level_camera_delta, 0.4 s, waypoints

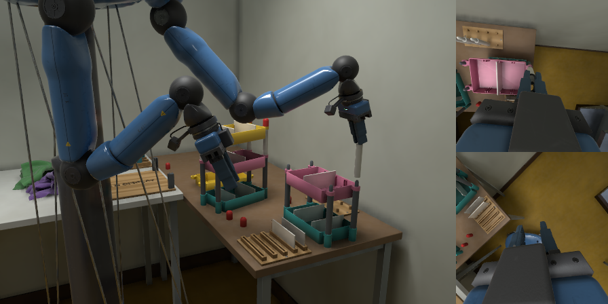R 5 312 883, 43 90 -5, -12 0 -99, 34. L 401 295 1209, 30 95 10, 32 0 -95, 10. Base. Camera 636, 0 27 96, 100 1 0

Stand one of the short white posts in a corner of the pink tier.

R500500500 L500508500500500500490 B500500500
